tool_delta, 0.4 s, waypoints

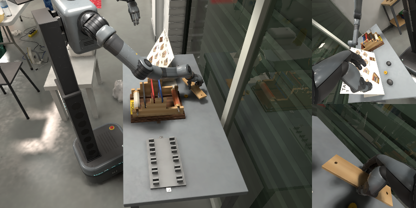R 268 1036 1239, 1 100 10, 92 -5 40, 49, tips 15 12 124, 26 77 125, 6 78 124, -13 42 56. L -161 769 1668, 10 99 -3, -39 7 92, 52, tips 17 -12 124, 27 -81 125, 6 -81 125, -13 -40 66. Base. Camera 1105, 0 70 71, 100 0 0

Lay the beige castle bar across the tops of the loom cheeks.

R503467448505502449485t509557476i498470491m500471489r500500500 L500500501500500500499t500500500i500500500m500500500r500500499 B500500500
